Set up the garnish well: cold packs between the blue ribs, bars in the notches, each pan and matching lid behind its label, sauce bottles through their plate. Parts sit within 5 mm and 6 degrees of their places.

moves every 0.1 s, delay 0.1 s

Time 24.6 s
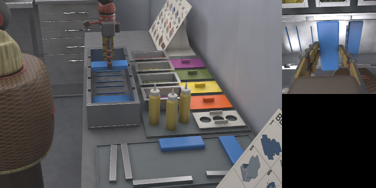C527 R470645608500600500514500401055e421487577

R499531499
R498532498
R498530498
R499528498
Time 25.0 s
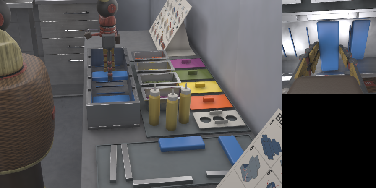C527 R470658608500600499513499401055e430495582

R499525499
R499519499
R499511500
R498504499
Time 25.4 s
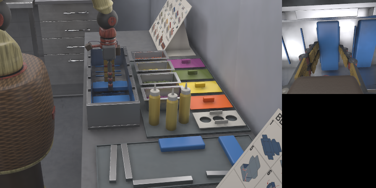C527 R470669608500600499513499401055e436502586

R499500499
Re509499503
hold
hold
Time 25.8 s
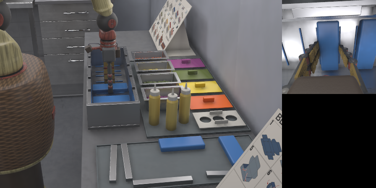C527 R470670608500600500513499401055e437503587

hold
R499498499
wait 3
R499498499500500500511
hold
hold
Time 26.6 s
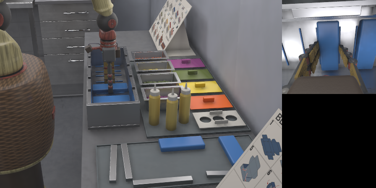C527 R470670608500600499513499401055e438503587

hold
hold
hold
R499494499
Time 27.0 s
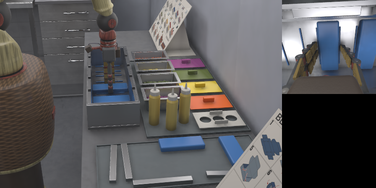C527 R470670608500600499513499401067e438503587

R499483499
R501469496
R505457490
R511452481
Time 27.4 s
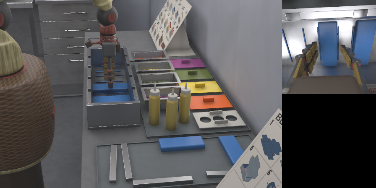C527 R470662607500600499513499401067e434498585

R519456471
R524462462
R527468457
R529471456
